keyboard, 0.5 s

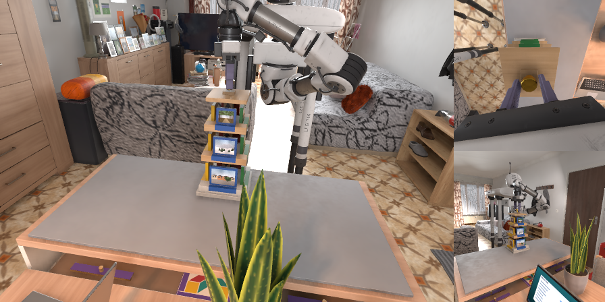R 13 192 821, 1 100 1, 6 0 -100, 37. Base. Camera 568, 1 46 89, 100 -3 0

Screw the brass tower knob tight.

> d1 r1 q51
